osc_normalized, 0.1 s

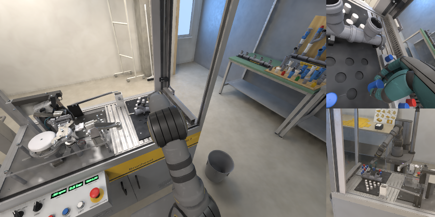R 553 -115 50, -8 10 -99, 64 -75 -13, 14, tips 13 27 105, 18 54 105, 3 54 105. Base. Camera 16 122 619, 69 -33 -65, -43 -90 0

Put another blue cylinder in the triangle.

[-0.001, 0.036, -0.046, 0.005, 0.008, -0.041, 1.00, 0.000, 0.000, 0.000, 0.000, 0.000, 0.000, 0.000, 0.000, 0.000, 0.000, 0.000, 0.000]
